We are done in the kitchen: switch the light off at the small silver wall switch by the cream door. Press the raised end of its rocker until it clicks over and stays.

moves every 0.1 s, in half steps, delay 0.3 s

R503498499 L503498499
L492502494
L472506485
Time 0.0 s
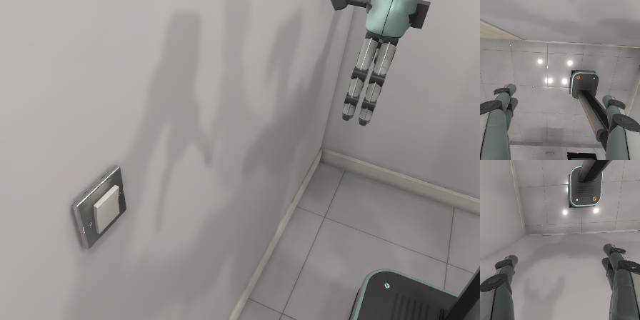C541 R627576568500600500458500409126t500425646i512574647m488574647e701496548 L553582390500600500542500591126t500575645i512426647m488426647e611519336

L447512475501500503500
L423518465504500506500
L413522460504502509500
L409524458505502512500
L412524457507502517500
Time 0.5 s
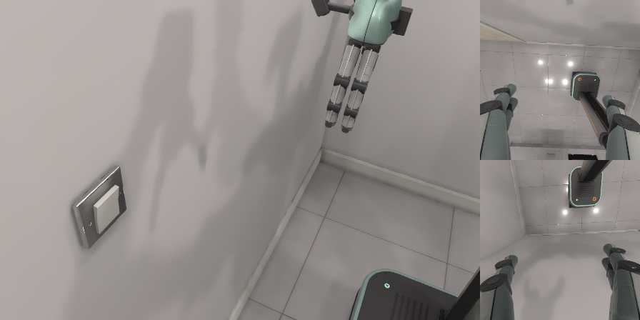C541 R627576568500600500458500409126t500425646i512574647m488574647e701496548 L543584386499600501542500591126t500575645i512426647m488426647e607520337

L414522458510502521500
L413522455510504523500
L415524456511504526500
L414526458514504530500
L415526459517504533500
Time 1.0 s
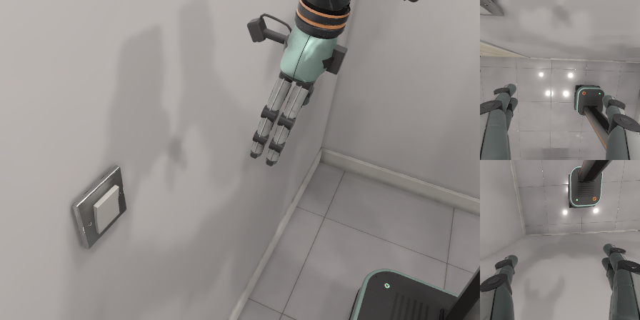C541 R627576568500600500458500409126t500425646i512574647m488574647e701496548 L518591375485598509545499590126t500575645i512426647m488426647e600525338

L422524460516504535500
L425524462518504536500
L443518471514504530500
L463510481510502521500
L481502493505500512500
